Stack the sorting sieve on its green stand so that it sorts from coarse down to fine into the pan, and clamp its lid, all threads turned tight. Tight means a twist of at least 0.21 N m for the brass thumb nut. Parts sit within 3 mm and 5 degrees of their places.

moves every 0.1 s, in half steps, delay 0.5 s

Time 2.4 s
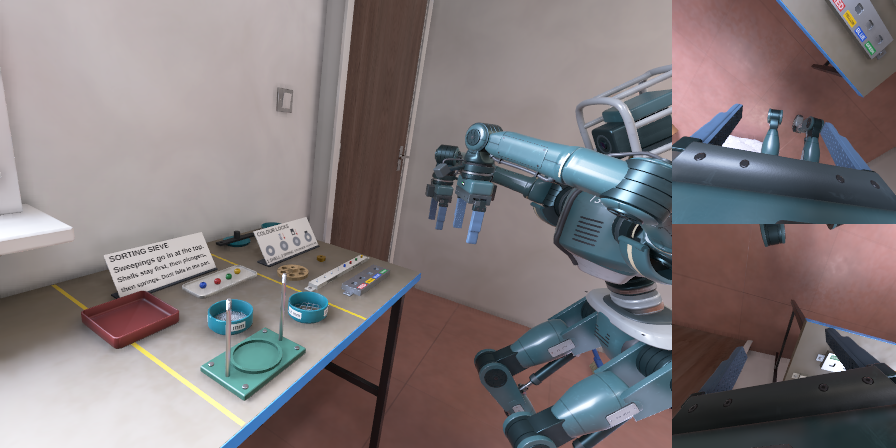C517 R587572523499600500492500400110e632529583 L580556446499600501507499600110e618515382

hold
R500494500 L500494500
R500482500e500482500 L500482500e500482500
R500464500e500464500 L500464500e500464500
R500452500e500456500 L500452500e500456500
R500450500e500456498 L500450500e500456502
R500458500e500458500 L500458500e500458500
R500464500e500460500 L500464500e500460498
R500472500e500462502 L500470500e500462498
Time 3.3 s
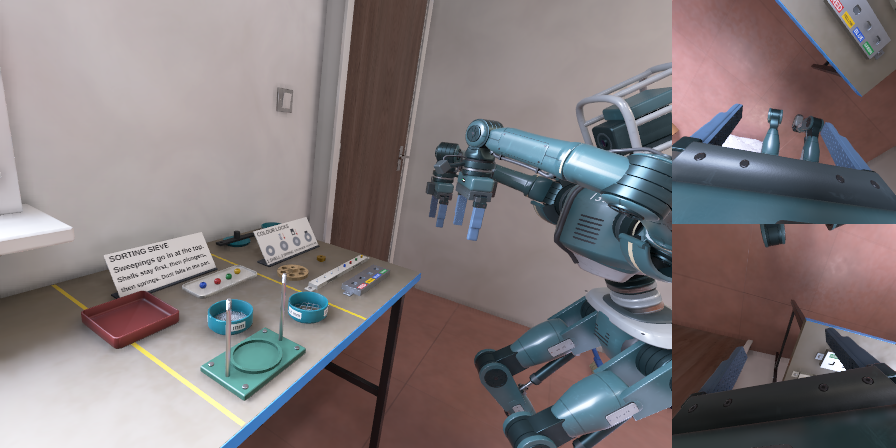C517 R587569523499600500492500400110e632527583 L580553446499600501507499600110e618513382

R500486500
hold
hold
hold
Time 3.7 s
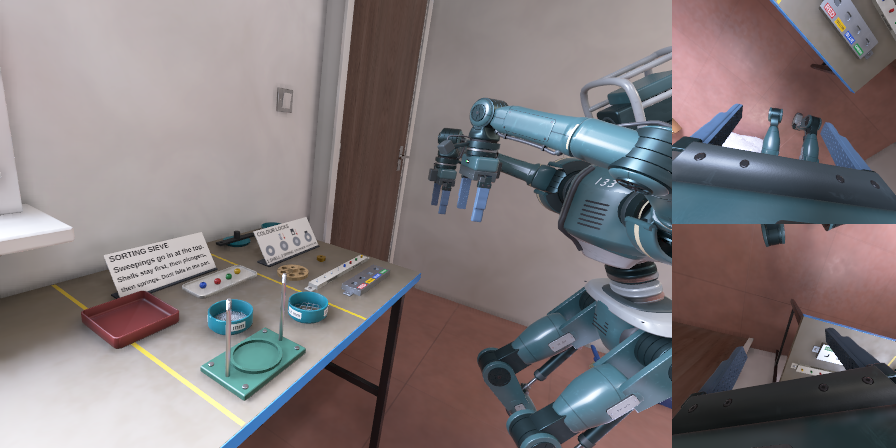C517 R587558523499600500492500400110e632515583 L580542446499600501507499600110e618501382

hold
hold
B506502507
B518506521
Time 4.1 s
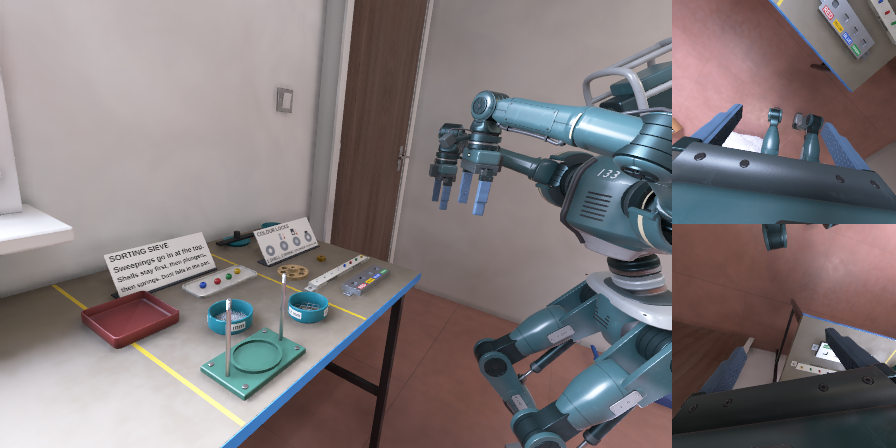C517 R587556523500600500492500400110e632513583 L580540446499600501507499600110e618499382

B532512537
B543516550
B551519559
B554521563
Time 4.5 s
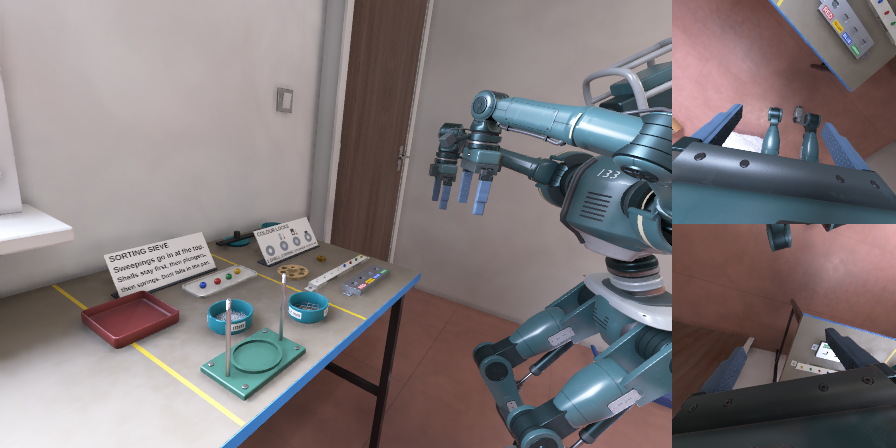C517 R587556523499600500493500400110e632513583 L580540446499600501507499600110e618499382

B553521563
B548519558
B541516549
B531512537
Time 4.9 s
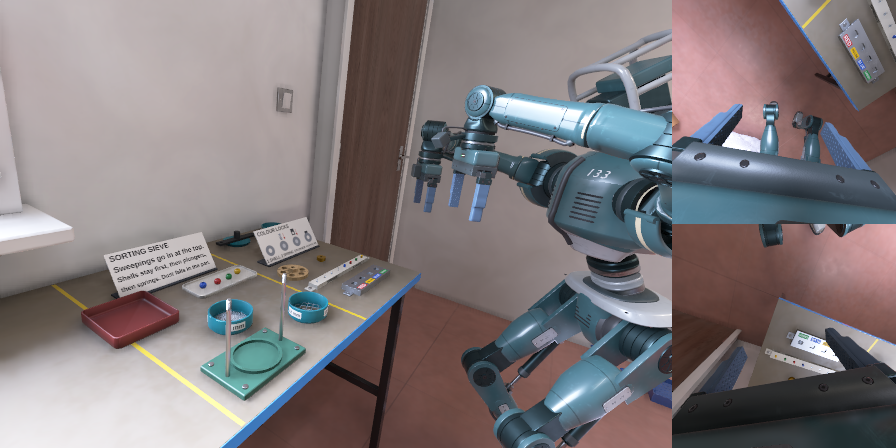C517 R566556504499600500505500400110e608512572 L569540426499600501494499600110e615499370

B517506521
B507502508
B508499506
B519499513
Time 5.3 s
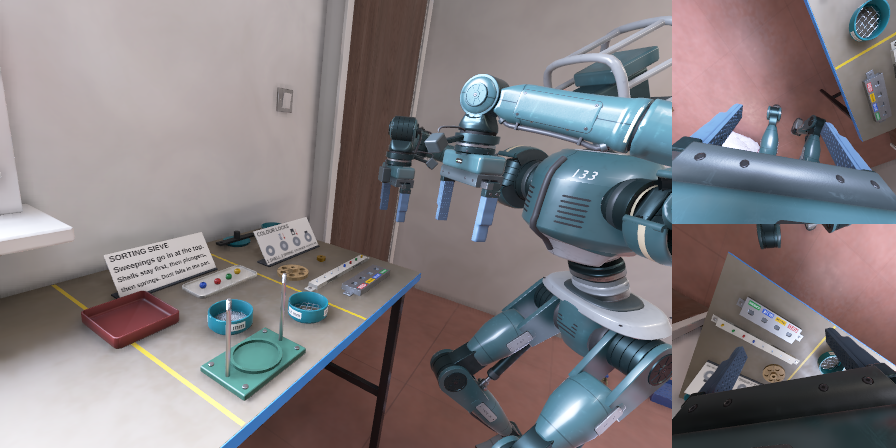C517 R538556468500600500525500403110e560512539 L556540392499600501474499597110e613499344

B532499523
B544500532
B553500539
B558500543
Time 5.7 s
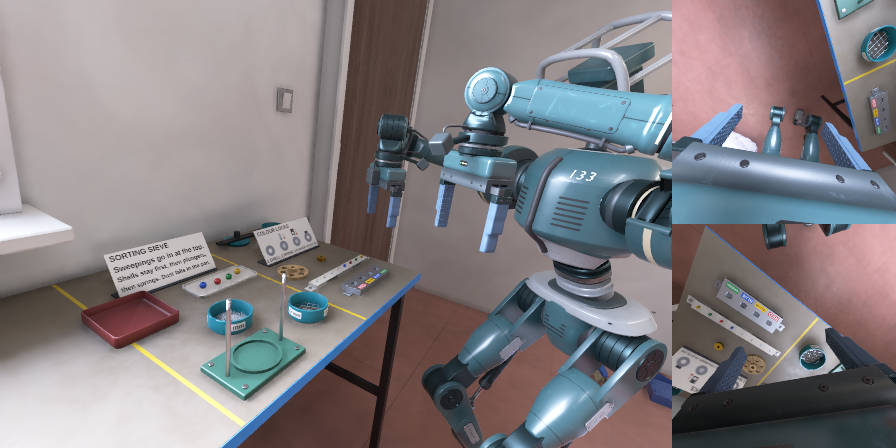C517 R533556460499600500529500404110e553512532 L554540385499600501470499595110e613499339

B562500546
B564500546
B563500546
B559501544
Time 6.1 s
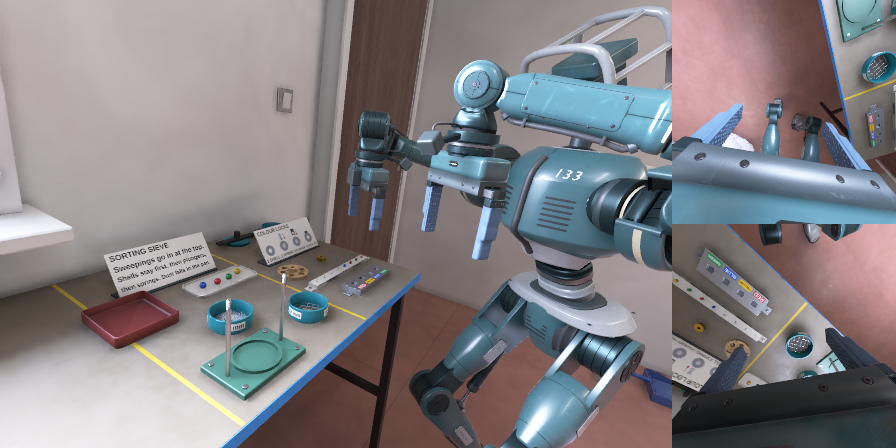C517 R518556446499600500537500407110e536512522 L545540373499600500463499593110e608499334

B554501540
B546500534
B537499527
B525499519
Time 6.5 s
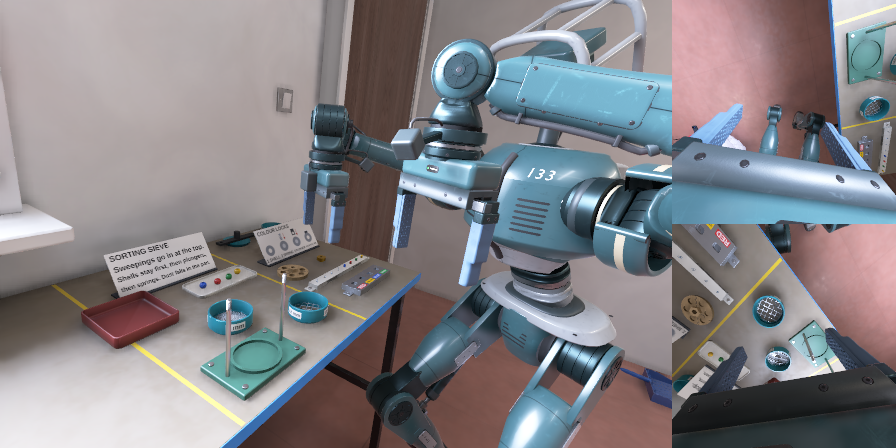C517 R492556415499600500551500414110e494512489 L530540347499600500449499586110e598499316

B513500511
hold
hold
hold
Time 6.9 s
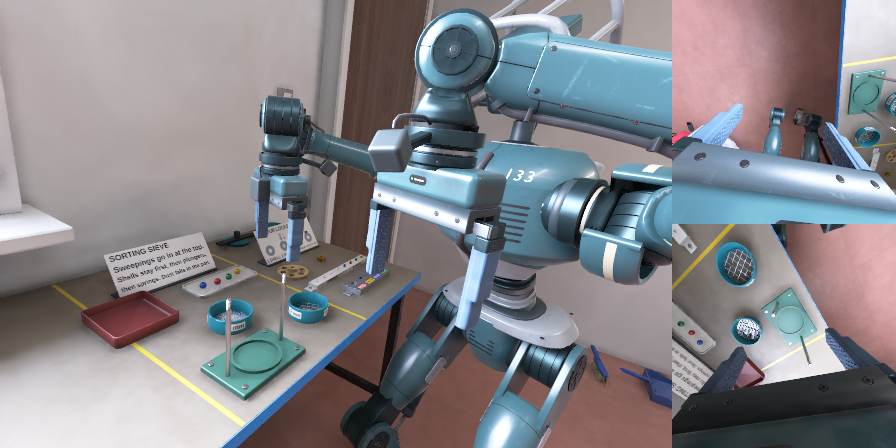C517 R478556392499600500559500419110e475512470 L523540329499600500440499580110e594499307

hold
hold
hold
R493502511500504500500
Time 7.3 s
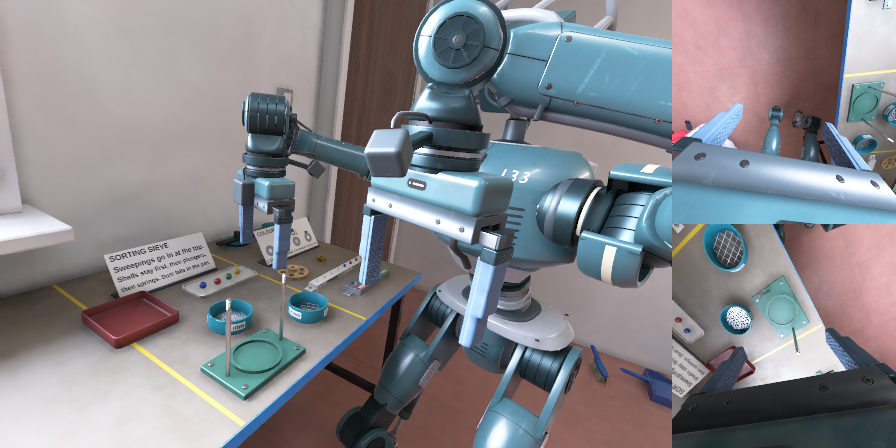C517 R475556386499600500562500421110e467512461 L522540324499600500438499579110e593499302

R483506526500510500500
R471510545500516502500
R458514561500524502500
R449516574500528502500
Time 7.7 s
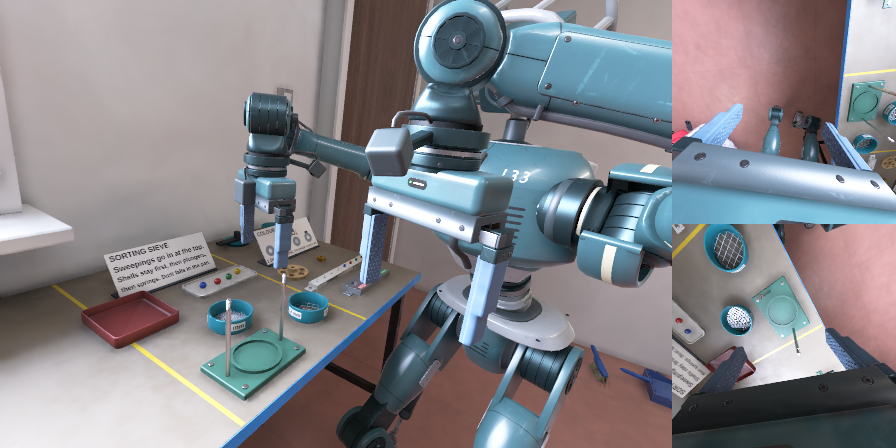C517 R475556387499600500561500421110e468512461 L522540324499600500438499579110e593499303

R444518582500532504500
R443520586502534504500
R441520587502532502500
R441520587500532502500e523512568
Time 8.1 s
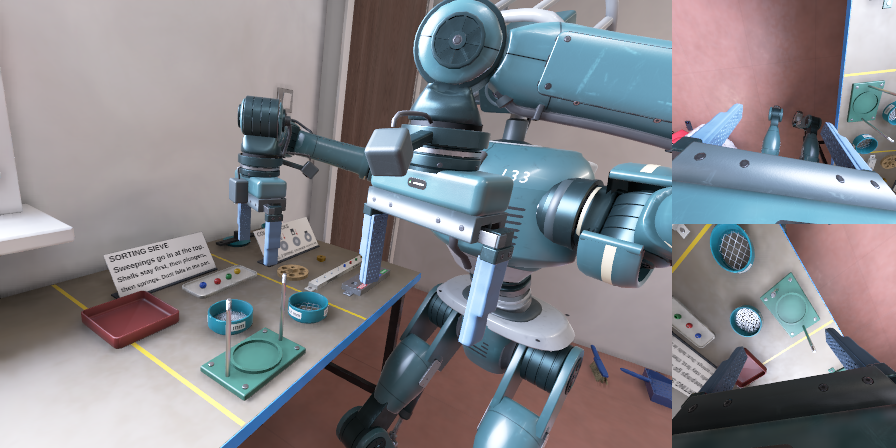C517 R470558394498600500554501416110e467514467 L522540324499600500438499579110e593499303

R441520587500534504500e527506566
R443518586500534504500e526510556
R443518586502532504500
R441520587502532502500
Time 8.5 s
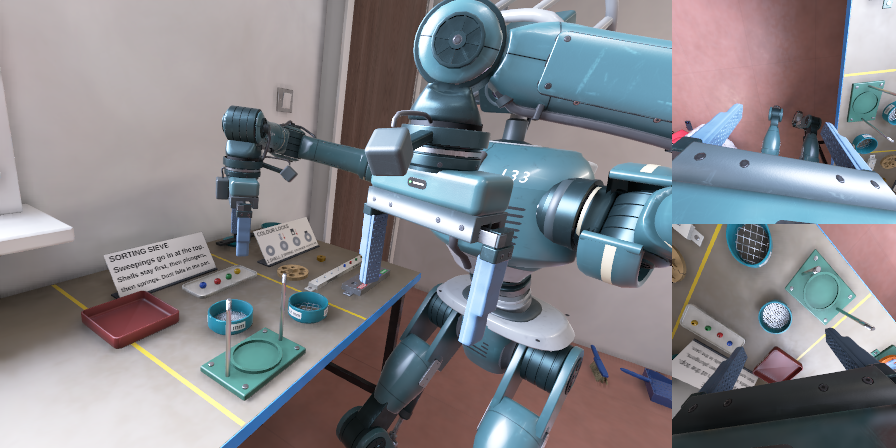C517 R458562412496600501531502405110e470518483 L522540324499600500438499579110e593499303

R441518587500534504500
R443518586500534504500
R443520586500532504500
R441518587500532504500
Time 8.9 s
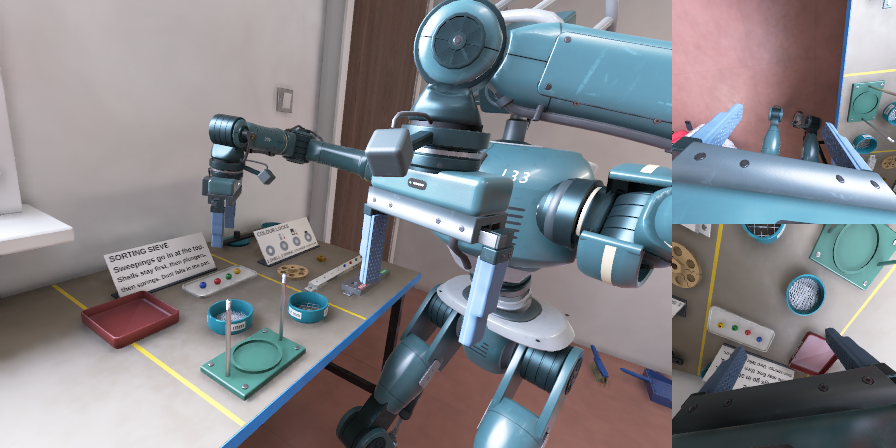C517 R444566431495600502506502400110e475520498 L522540324499600500438499579110e593499303

R443518586502534504500
R442518584502532504500
R442518584500532504500
R443520586500532504500
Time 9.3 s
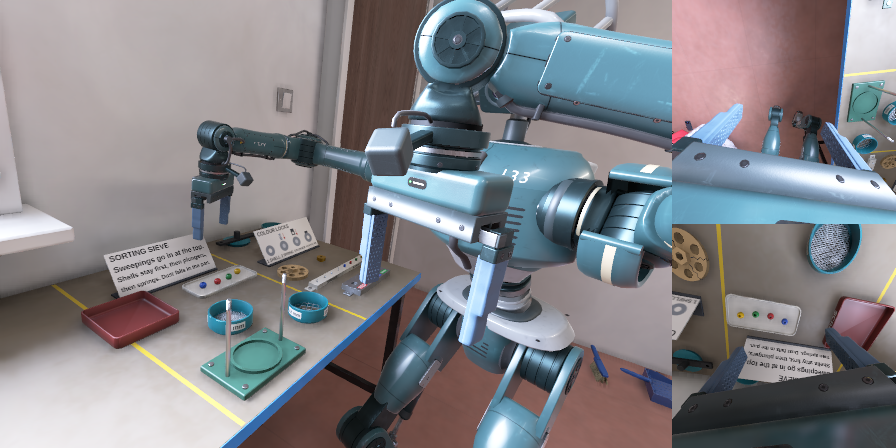C517 R429571453493600503478502403110e482524508 L522540324499600500438499579110e593499303

R442520584500534504500
R453518571500534504500
R460518558500534504500e488496483
R463526552502528502500e484498478
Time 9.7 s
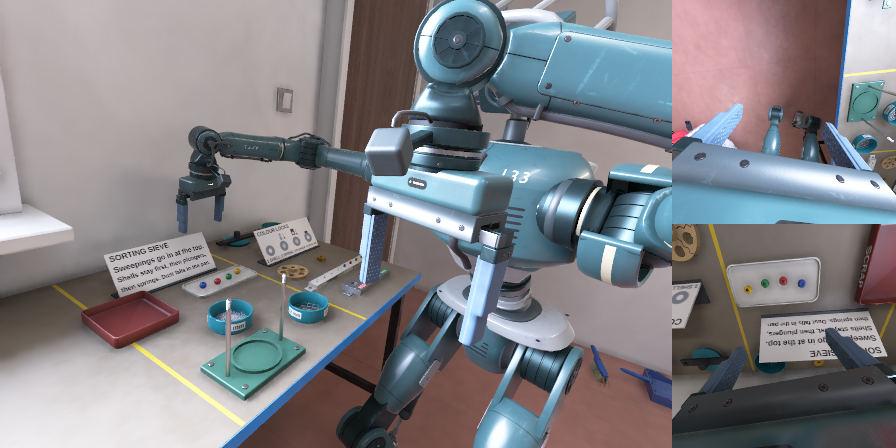C517 R418574469492600506457502410110e483525510 L522540324499600500438499579110e593499303

R465538548502518502500e483506474
R472556541500508502500e486514479
R481564530e488518481
R490554515e490514485
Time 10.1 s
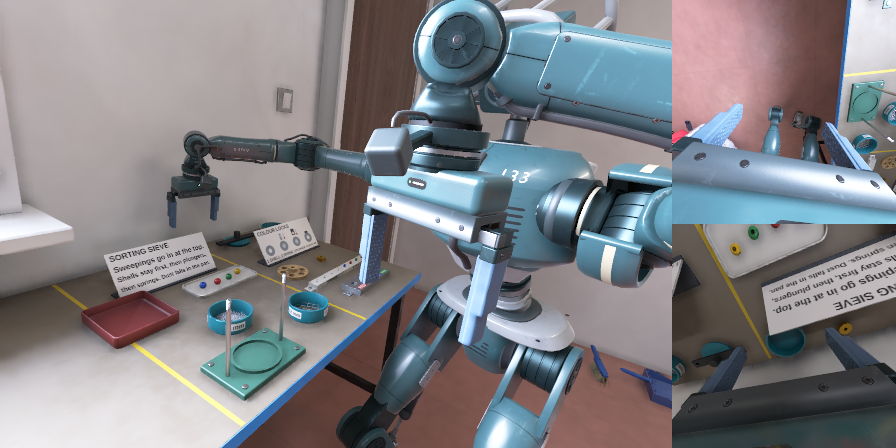C517 R405579488492599508432500427110e481526508 L522540324499600500438499579110e593498303

R496536502
R500516500
R500504500
hold
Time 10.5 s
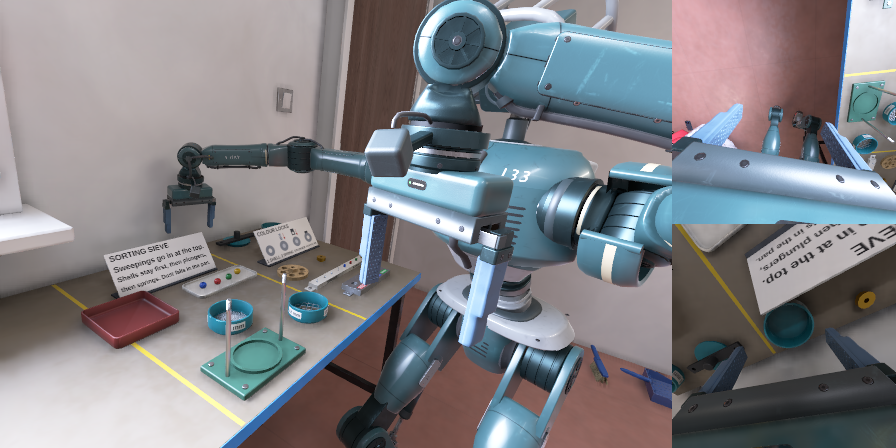C517 R399589496492599509426500433110e478527504 L522540324499600500438499579110e593498302

hold
R496510496
R493522493
R491534491
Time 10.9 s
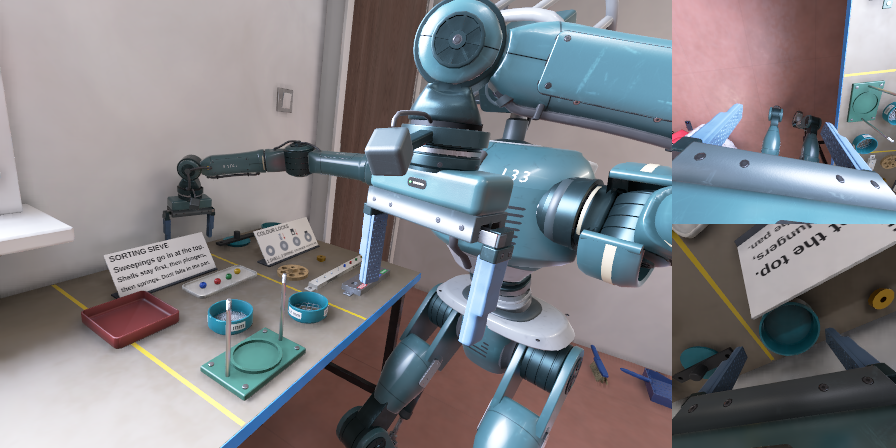C517 R398596497492599509426500432110e477529501 L522540324499600500438499579110e593498303

R493540495
R494536497
R496526500
R498514500
hold
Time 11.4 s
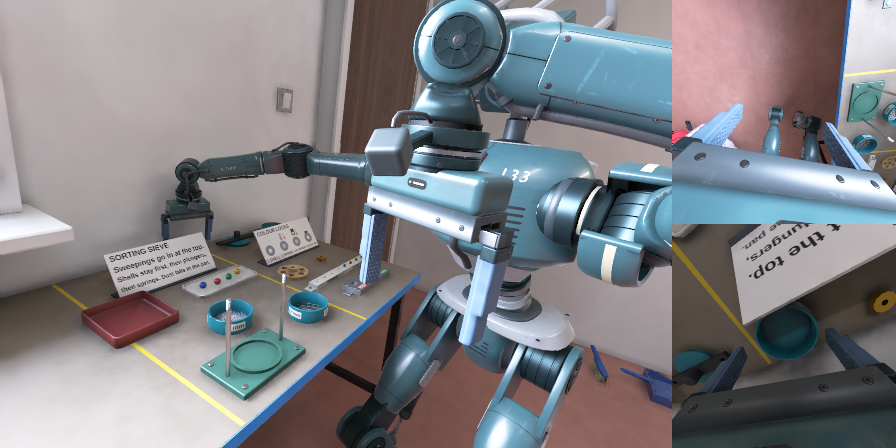C517 R397599496492599509426500432110e476530499 L522540324499600500438499579110e593498303

hold
R500500500500500500476
hold
hold
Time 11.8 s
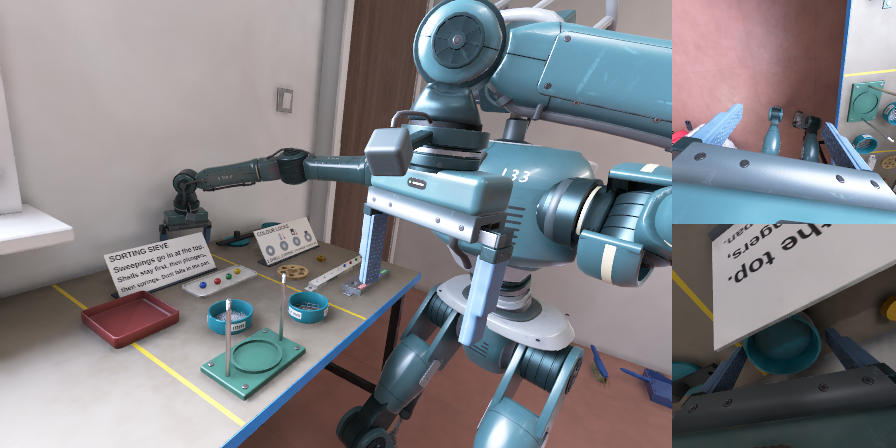C517 R396606496492599509426500432110e474534495 L522540324499600500438499579110e593498303

hold
hold
hold
hold
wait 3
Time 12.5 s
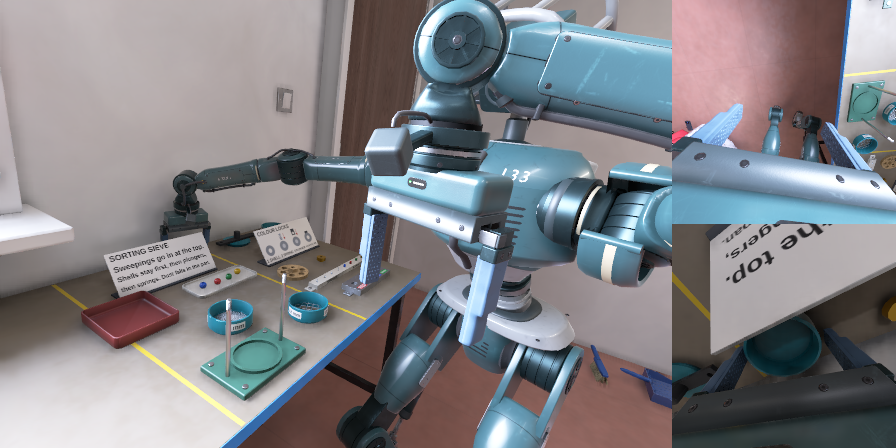C517 R396606496492599509426500432101e474534495 L522540324499600500438499579110e593498303

R500486500
R498470500
R500448500
R500426500
R500410500
R502400496
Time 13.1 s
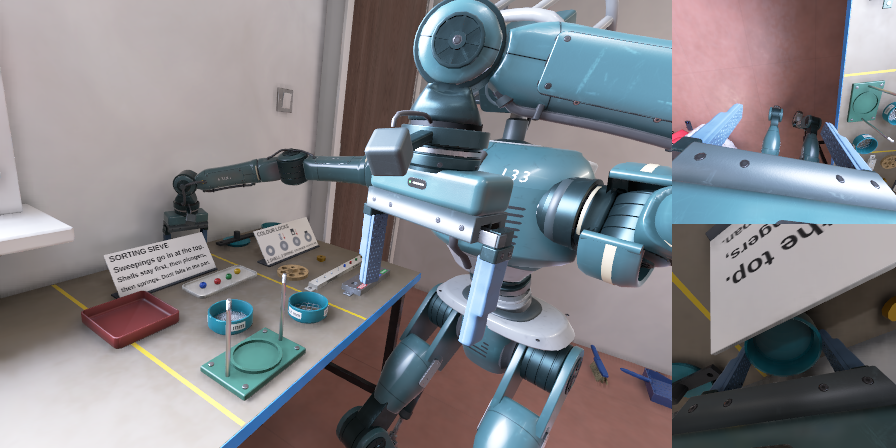C517 R396606496492599509426500432090e474534495 L522540324499600500438499579110e593498303

R509400487
R517410474500502498500
R535436450500508498500
R551464426500516500500
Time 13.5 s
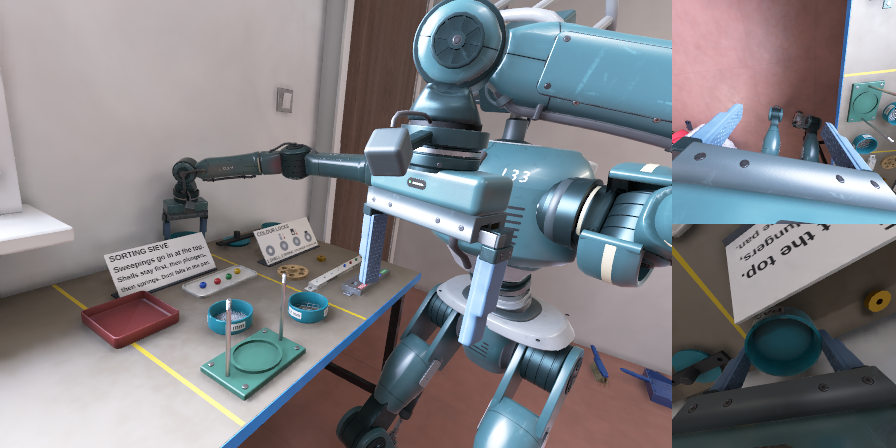C517 R396595496492599509426500432090e475530498 L522540324499600500438499579110e593498303

R558480418500518500500
R561482413498516498500
R561484413498516498500
R561486413500516498500
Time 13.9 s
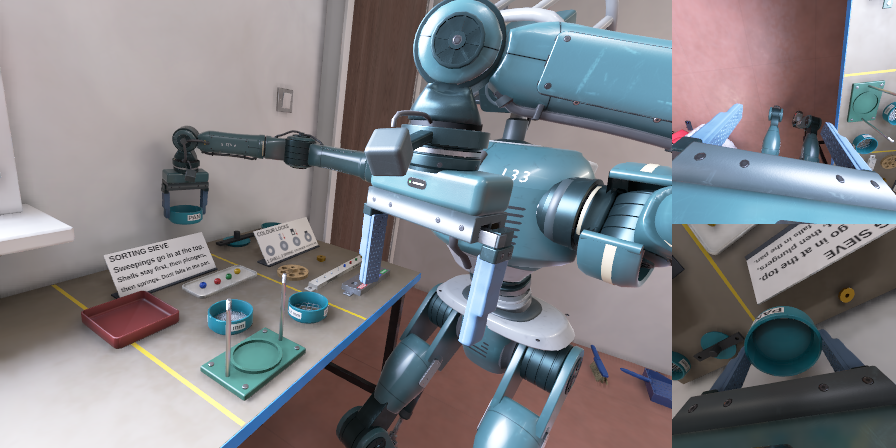C517 R398574493492599509426500433090e477523501 L522540324499600500438499579110e593498303

R559486413500516498500e497490492
R561486413500516498500e493486487
R562484415500516500500
R561484413500516500500
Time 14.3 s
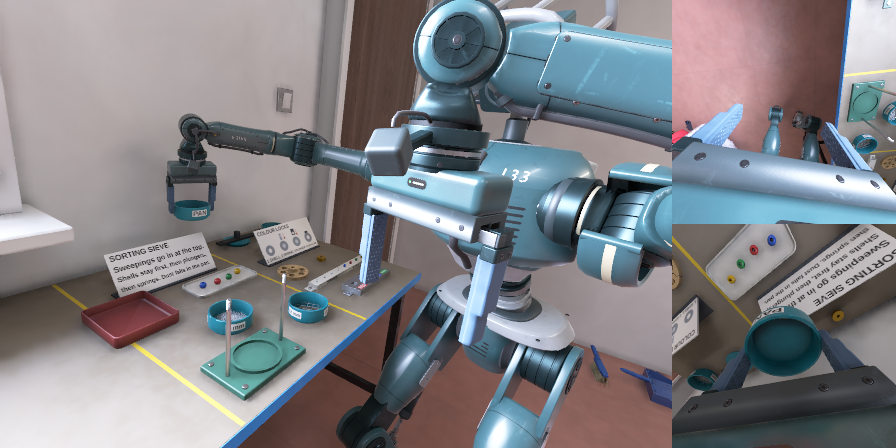C517 R410567476493599509418500442090e480523506 L522540324499600500438499579110e593498303

R559484413498516498500
R560484415498516498500
R560484415500516498500
R559484413500516500500
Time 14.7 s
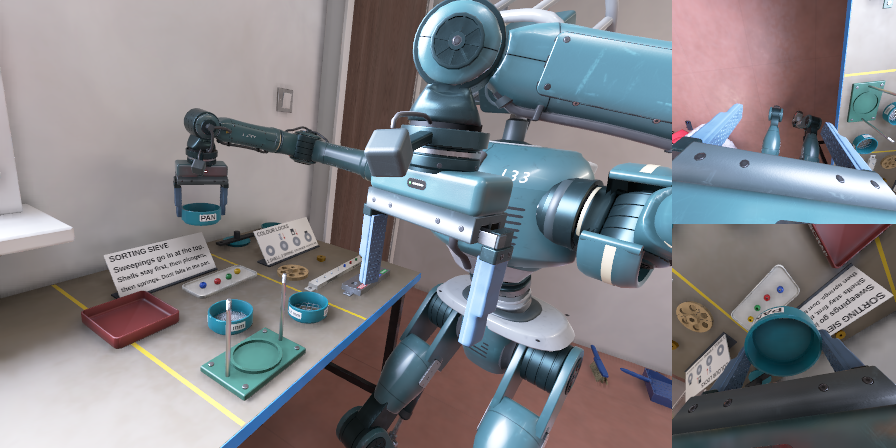C517 R426563455494599511411500454090e479520504 L522540324499600500438499579110e593499303

R559484413500516500500e481476448
R560484415500516500500
R560484415498516500500
R560484415498516498500
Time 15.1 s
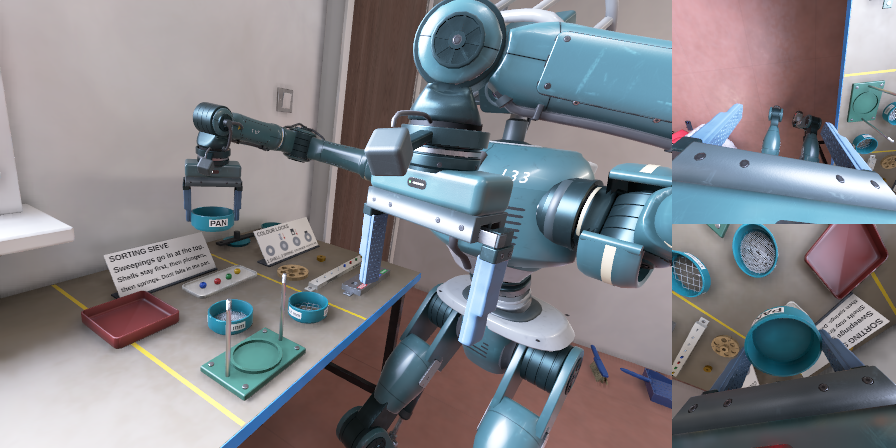C517 R438560439495599511407500464090e476519498 L522540324499600500438499579110e593499303

R560484415500516498500
R560484415500516500500
R560492417500516500500
R556506422500516500500
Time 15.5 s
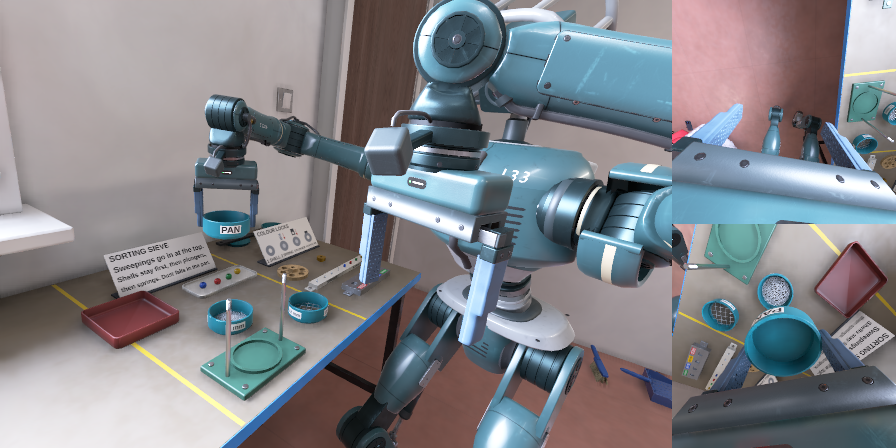C517 R451556420497599512403500476090e471514486 L522540324499600500438499579110e593498303

R537544446500512500500e499506452
R519582472e496524478
R505600491
R502602500
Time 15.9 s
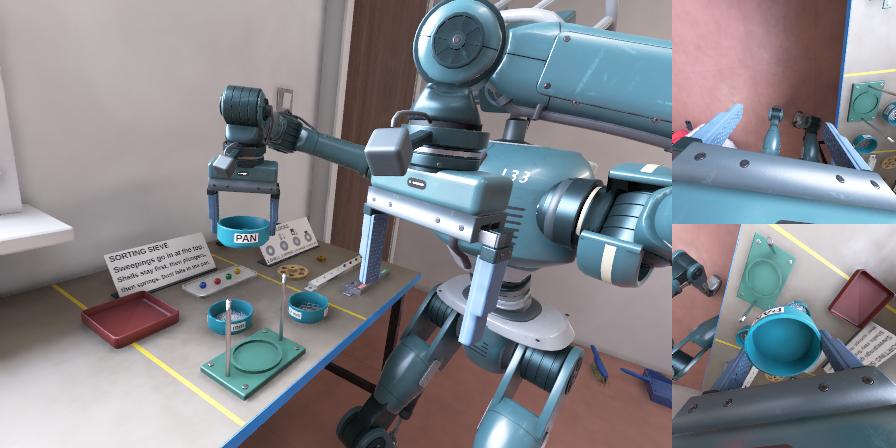C517 R465553401498599512401500488090e468511469 L522540324499600500438499579110e593498303

R500592502
R500580502
R500560500
R500538500
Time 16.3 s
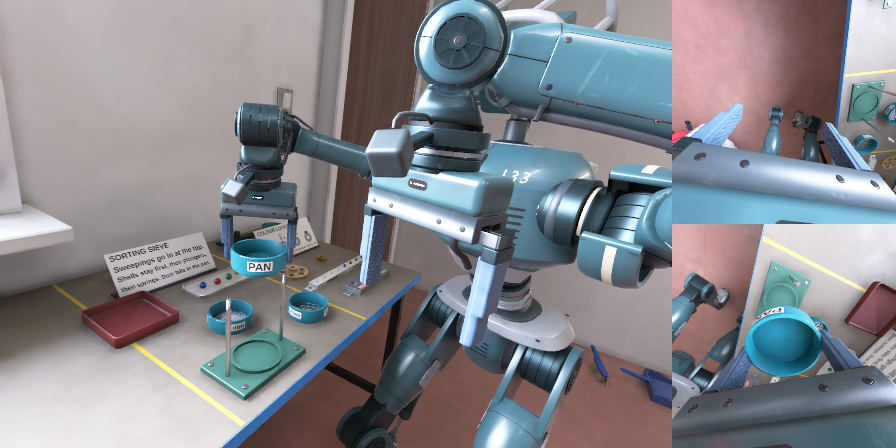C517 R474562389499599512400500496090e468512458 L522540324499600500438499579110e593499303

R500516500
hold
hold
hold
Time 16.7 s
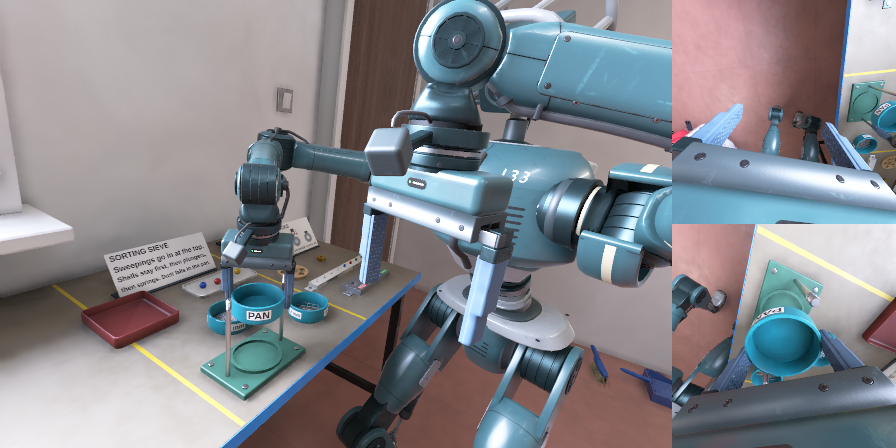C517 R474583389500599512400500496090e466522457 L522540324499600500438499579110e593499303

hold
hold
hold
hold
R500512500
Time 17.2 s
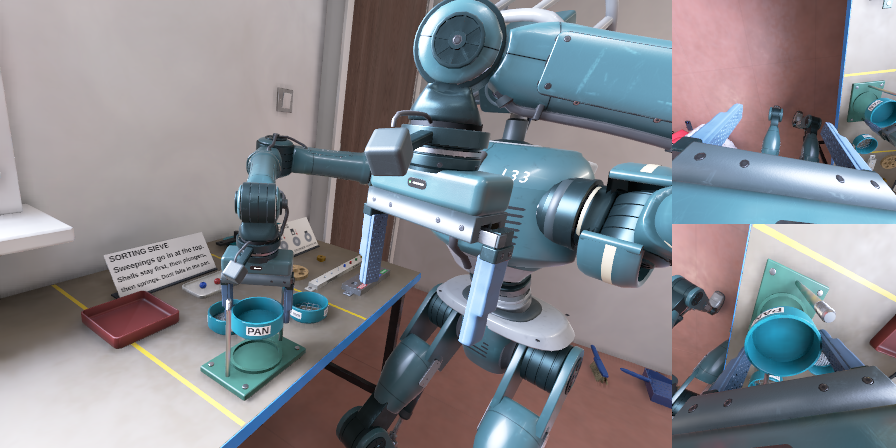C517 R474588389500599512400500496090e466524457 L522540324499600500438499579110e593499303

R502526498
R502536496
R500538498
R500540500
R500540500
R500536500
R500528500
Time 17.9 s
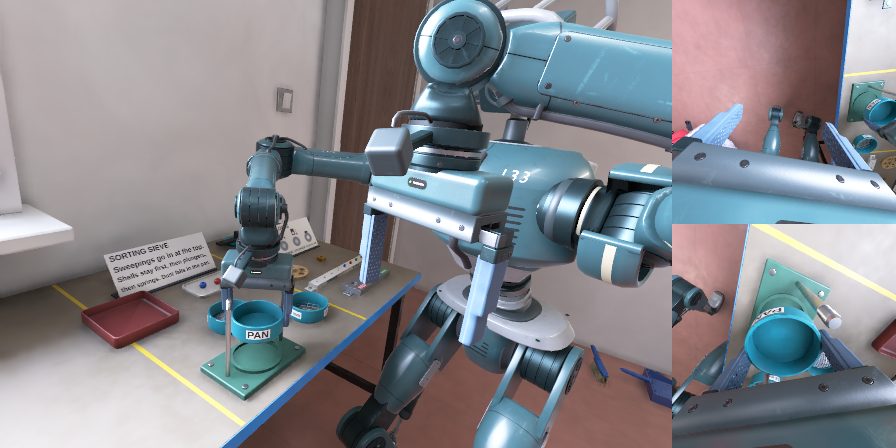C517 R474592388500599512400500496090e466526456 L522540324499600500438499579110e593499303

R500516502
hold
hold
R500500500500500500515
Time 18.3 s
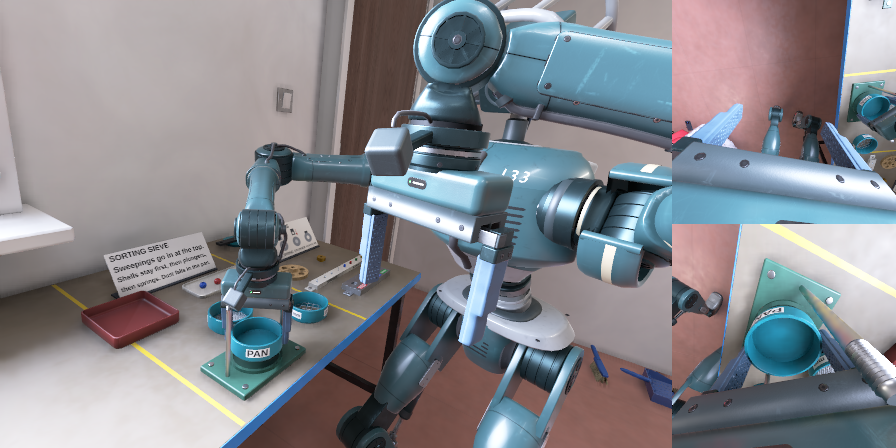C517 R474600388500599512400500496090e466530455 L522540324499600500438499579110e593499303

R500496500
R500486500
R500472500
R500450500e498472504
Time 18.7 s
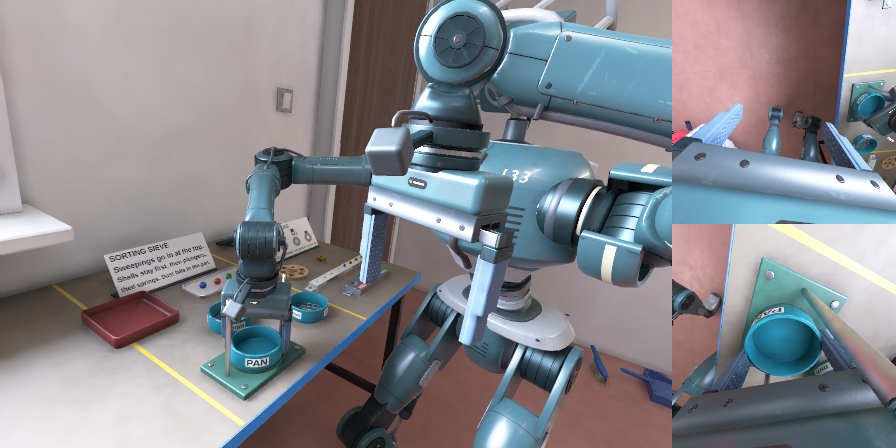C517 R474603388500599512400500496090e467531455 L522540324499600500438499579110e593498303

R498432500e499462506 Le500500500
R496414502e501456508
R495404507
R491402515
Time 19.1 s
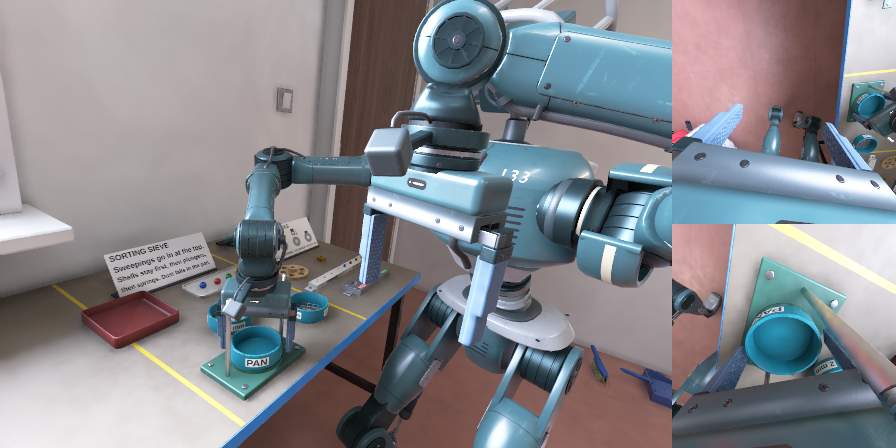C517 R474602388500599512400500496105e467531455 L522540324499600500438499579110e593499303

R484406524500498500503
R472420539496492498500
R459440552492488499504
R451476567490484499500
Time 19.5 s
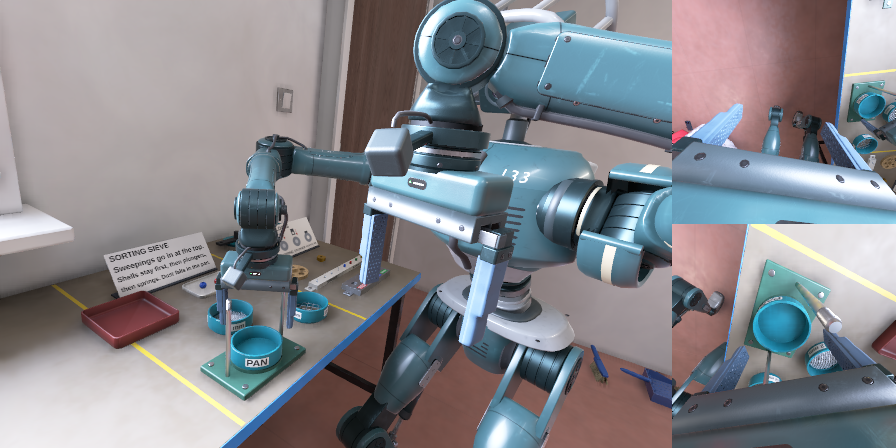C517 R474585389499599512400500496105e467521458 L522540324499600500438499579110e593499303

R449510572490484497500
R452542565490486499500
R461568554492488499500e515526567
R472584539496492500500
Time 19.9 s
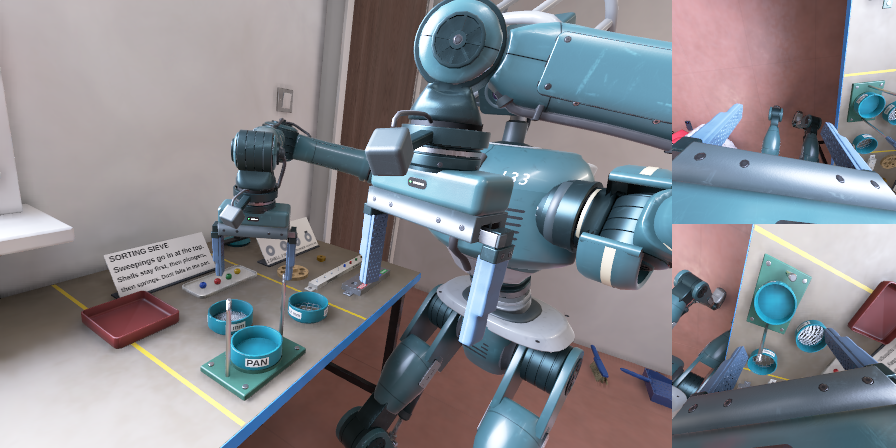C517 R470567394499599510400500493108e467515464 L522540324499600500438499579110e593499303

R483590526
R491586515
R495574507
R498554502
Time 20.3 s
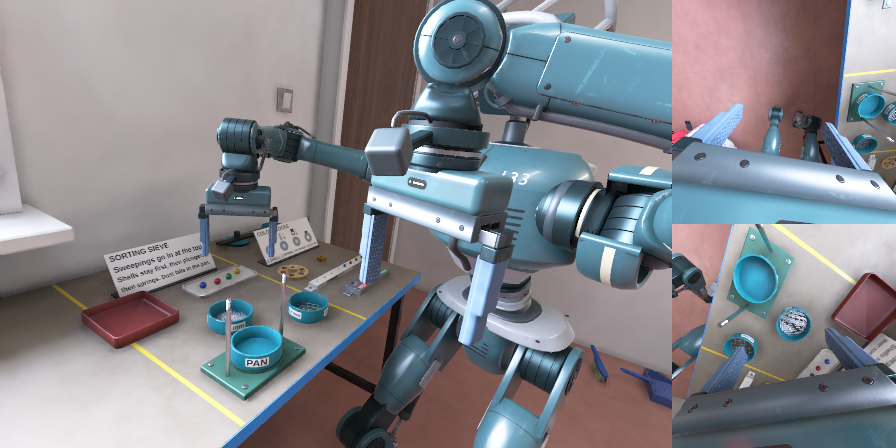C517 R458570410500600501402500480109e470520486 L522540324499600500438499579110e593499303

R500536500
R500516500
R500504500
hold
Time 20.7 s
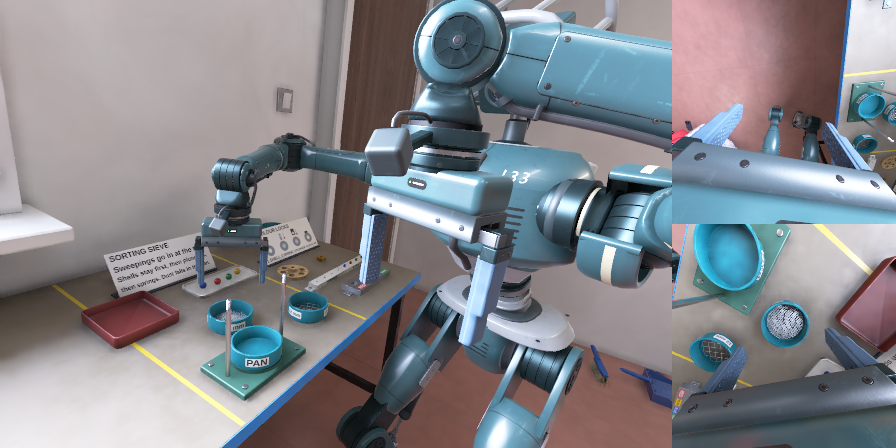C517 R455587415500600500402500478109e471525489 L522540324499600500438499579110e593499303

hold
R500510500
R500522500
R500534500
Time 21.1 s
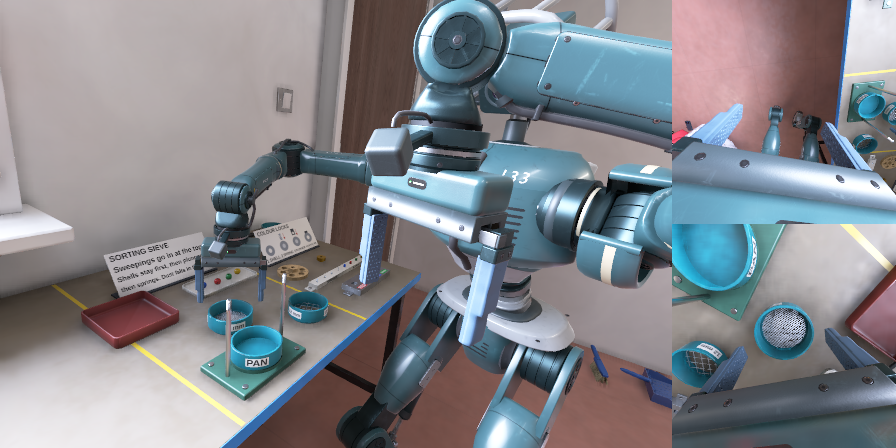C517 R454596415500600500402500478109e471528488 L522540324499600500438499579110e593499303

R500540500
R500538500
R500528500
R500514500
hold
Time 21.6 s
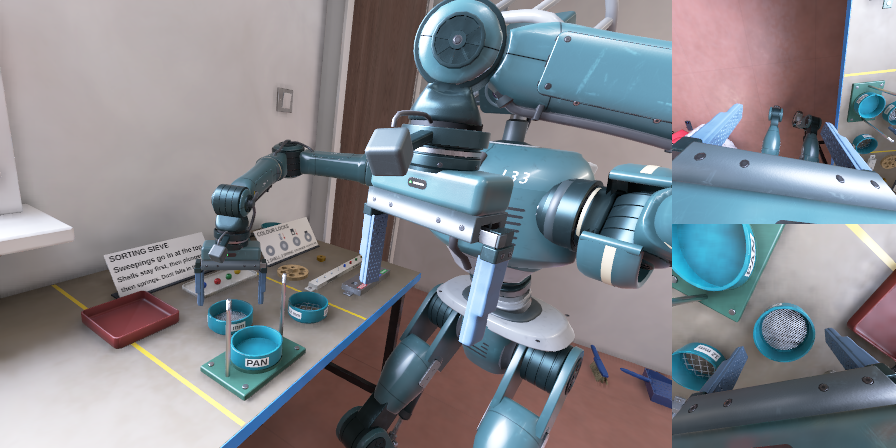C517 R454598415500600500402500478109e471529488 L522540324499600500438499579110e593499303

hold
R500500502500500500477
hold
R500500500
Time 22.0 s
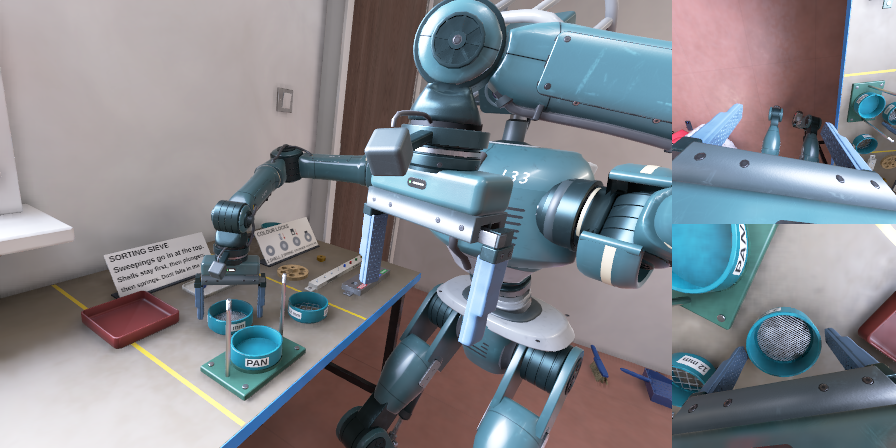C517 R454606415500600500402500478109e470532487 L522540324499600500438499579110e593499303

hold
hold
hold
hold
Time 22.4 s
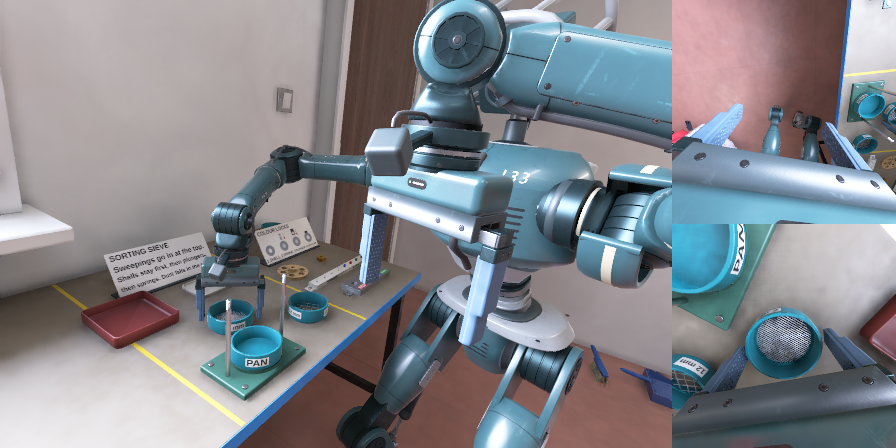C517 R454606415500600500402500478101e470532487 L522540324499600500438499579110e593499303

hold
R500486500
R500470500
R500450500
R500432500e501472506
R500414498
R502404496
